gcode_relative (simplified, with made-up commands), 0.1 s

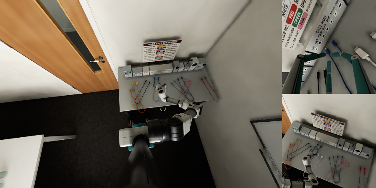R 634 -292 45, 85 -1 -53, -53 0 -85, 27, tips 0 -20 200, 17 10 200, -17 10 200. Base. Camera 31 -17 1203, 36 -4 -93, -13 -99 0

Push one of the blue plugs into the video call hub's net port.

G91 G1 X11.2 Y0.7 Z-0.9 A0.0 B0.0 C-2.0 S26.7
